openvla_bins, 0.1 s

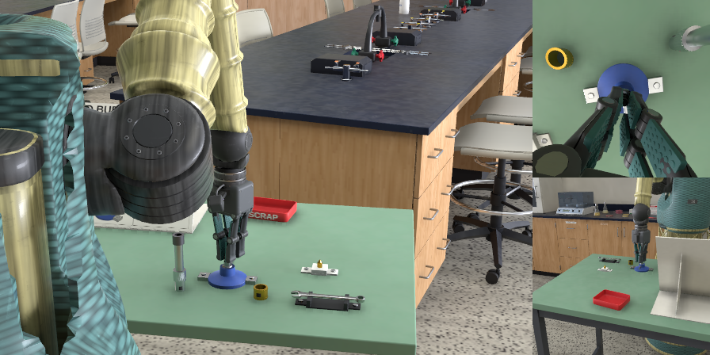R -71 145 1594, 0 95 32, -81 -19 55, 9. Camera 1575, 0 -95 -32

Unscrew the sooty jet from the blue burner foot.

128 128 128 128 128 128 44
